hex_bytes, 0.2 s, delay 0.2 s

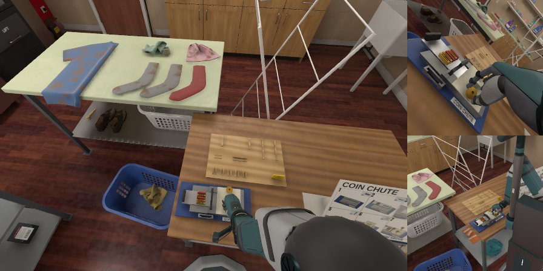R 99 757 168, 0 100 0, -5 0 100, 1, tips 0 34 124, 29 56 125, 7 45 71. Base. Head 85 55. Camera 825, 0 82 57, 100 0 0

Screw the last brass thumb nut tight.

800800800800800800FFF81E8067EE7E880F7FB800800800800800800800800
